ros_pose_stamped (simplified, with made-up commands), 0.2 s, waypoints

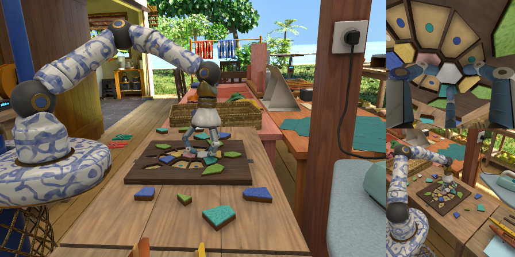R 531 91 25, -6 -12 -99, 100 -1 -6, 51, tips 0 -33 134, 30 17 136, -28 16 134. Base. Camera 578 -705 348, -10 95 -28, 100 9 -4
pose: {position: {x: 0.5308, y: 0.0911, z: 0.0253}, orientation: {x: 0.708, y: 0.704, z: -0.063, w: 0.019}}
gripper: {position: 0.0506}
thumb: {thumb_x: 0.0000, thumb_y: -0.0332, thumb_z: 0.1345}
index: {index_x: 0.0300, index_y: 0.0170, index_z: 0.1356}
middle: {middle_x: -0.0280, middle_y: 0.0159, middle_z: 0.1343}
base: {forward: 0.0000, left: 0.0000, turn_left: 0.000}

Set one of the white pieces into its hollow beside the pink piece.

pose: {position: {x: 0.5302, y: 0.0904, z: 0.0251}, orientation: {x: 0.708, y: 0.703, z: -0.064, w: 0.018}}
gripper: {position: 0.0584}
thumb: {thumb_x: 0.0000, thumb_y: -0.0359, thumb_z: 0.1361}
index: {index_x: 0.0305, index_y: 0.0171, index_z: 0.1357}
middle: {middle_x: -0.0344, middle_y: 0.0206, middle_z: 0.1381}
base: {forward: 0.0000, left: -0.0001, turn_left: 0.000}
